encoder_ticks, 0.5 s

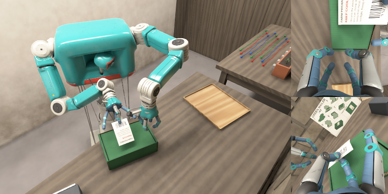R joints 36 2 -54 109 152 87 54, 478 31 956, 92 13 -37, -36 -6 -93, 0, tips 0 -4 122, 77 0 121, 0 3 121, -75 0 122. L joints 91 41 -81 76 -82 84 -75, 545 155 972, 1 -2 -100, -60 -80 1, 39, tips 0 27 123, 26 0 123, 0 -26 123, -26 0 123. Torso joints 438. Base. Camera 1105 -14 1676, -71 20 -67, 29 96 -2
2463,2069,1430,3293,3781,3038,2665,0,0,-4,122,77,0,121,0,3,121,-75,0,122,3087,2515,1127,2908,1119,3005,1199,39,0,27,123,26,0,123,0,-26,123,-26,0,123,438,0,0,2048

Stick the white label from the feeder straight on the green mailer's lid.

2437,2068,1411,3241,3750,2988,2702,0,0,14,108,77,0,122,0,-23,100,-75,0,122,3089,2413,1120,2832,1106,2991,1224,39,0,26,123,26,0,123,0,-26,123,-26,0,123,438,0,0,2048
